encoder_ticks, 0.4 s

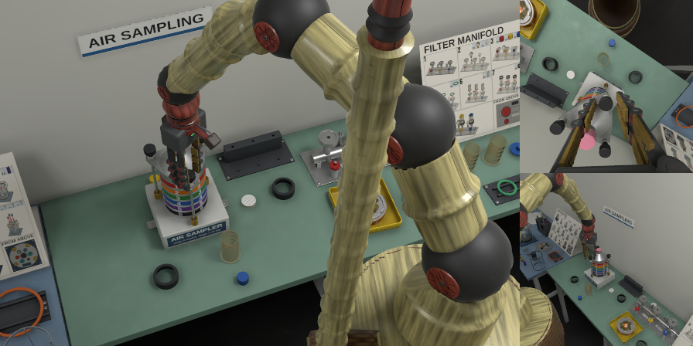R joints -45 37 28 79 0 35 -8, 481 456 259, 1 1 -100, -80 60 0, 42. Torso joints 464. Base. Camera -508 321 1500, 62 -1 -78, -2 -100 1
1532,2467,2369,2947,2048,2448,1959,42,464,0,0,2048

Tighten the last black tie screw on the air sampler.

1533,2469,2367,2945,2051,2452,1957,18,464,0,0,2048
